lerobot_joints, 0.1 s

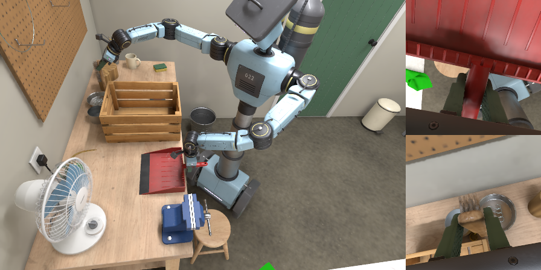R joints 85 90 -83 86 60 -63 49, 439 -709 1156, 45 -48 -75, -72 -70 1, 30. L joints 71 -2 -101 59 78 -72 20, 465 -42 879, 0 0 -100, -71 -71 0, 22. Torso joints 401. Camera 1022 337 1851, -59 -35 -73, -60 79 11
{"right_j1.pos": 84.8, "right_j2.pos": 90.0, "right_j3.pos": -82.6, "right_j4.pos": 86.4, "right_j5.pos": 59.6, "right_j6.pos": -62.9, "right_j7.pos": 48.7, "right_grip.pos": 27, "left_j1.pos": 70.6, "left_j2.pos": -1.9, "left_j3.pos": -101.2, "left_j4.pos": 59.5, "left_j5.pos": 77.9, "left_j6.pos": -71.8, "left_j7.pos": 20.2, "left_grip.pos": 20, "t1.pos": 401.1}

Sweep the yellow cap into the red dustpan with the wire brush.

{"right_j1.pos": 83.6, "right_j2.pos": 88.2, "right_j3.pos": -83.3, "right_j4.pos": 86.9, "right_j5.pos": 58.0, "right_j6.pos": -62.5, "right_j7.pos": 52.0, "right_grip.pos": 0, "left_j1.pos": 70.6, "left_j2.pos": -1.8, "left_j3.pos": -101.3, "left_j4.pos": 59.6, "left_j5.pos": 77.8, "left_j6.pos": -71.7, "left_j7.pos": 20.4, "left_grip.pos": 0, "t1.pos": 401.2}
